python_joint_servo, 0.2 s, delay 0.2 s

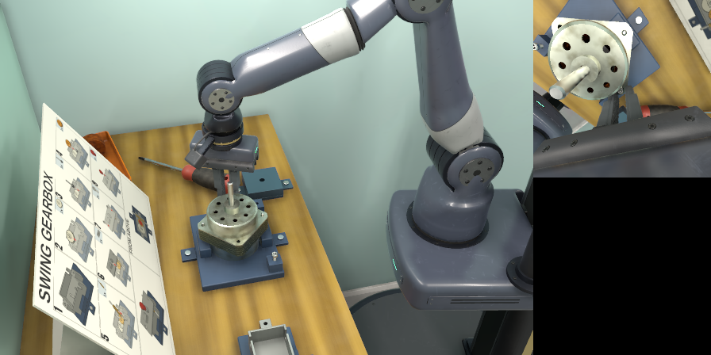R joints -9 28 83 0 69 -70, 501 66 84, -1 0 -100, 98 -19 -1, 14. Torso joints 419. Base. Camera 417 885 791, 1 -77 -63, -100 0 -1
arm.servo_j([-0.149, 0.488, 1.454, -0.002, 1.206, -1.225])
arm.gripper.move(0.014)
torso.move(0.419)
base.move(0.000, 0.000, 0.000)

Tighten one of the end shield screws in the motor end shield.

arm.servo_j([-0.152, 0.495, 1.446, -0.007, 1.206, -1.802])
arm.gripper.move(0.025)
